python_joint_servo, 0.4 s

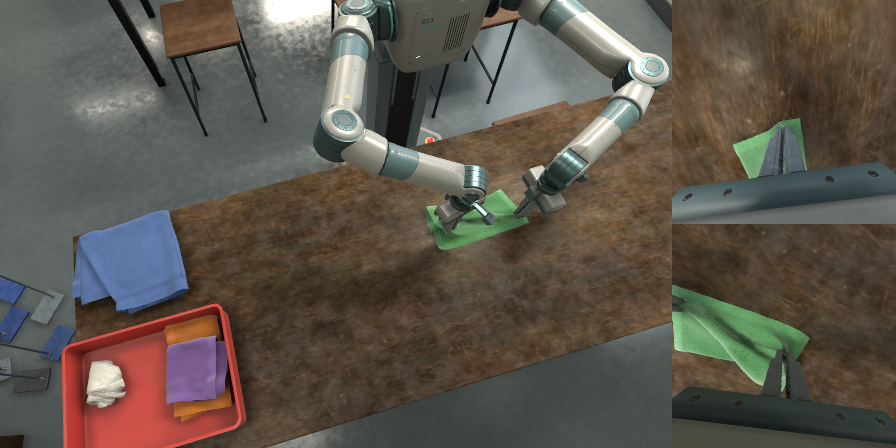R joints 102 28 -112 96 -81 72 51, 628 -130 59, 0 1 -100, 24 -97 0, 7. L joints 85 29 -93 93 -92 79 -24, 636 104 19, 0 -12 -99, 100 4 -1, 4. Torso joints 734. Base. Camera 1034 -548 1238, -40 8 -91, 28 96 -4
right.servo_j([1.773, 0.481, -1.956, 1.678, -1.419, 1.260, 0.899])
right.gripper.move(0.007)
left.servo_j([1.477, 0.513, -1.619, 1.628, -1.608, 1.377, -0.413])
left.gripper.move(0.004)
torso.move(0.734)
base.move(0.000, 0.000, 0.000)

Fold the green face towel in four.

right.servo_j([1.775, 0.486, -1.958, 1.668, -1.418, 1.270, 0.887])
right.gripper.move(0.005)
left.servo_j([1.473, 0.513, -1.625, 1.627, -1.616, 1.377, -0.412])
left.gripper.move(0.002)
